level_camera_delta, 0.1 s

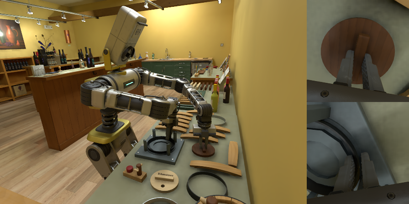R 63 514 900, -15 97 -20, 58 25 78, 13. L 242 523 802, 0 100 1, 99 0 -14, 15. Base. Camera 554, -2 31 95, 100 5 0

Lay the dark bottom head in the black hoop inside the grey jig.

R500500500500500500505 L500485500500500500485 B500500500
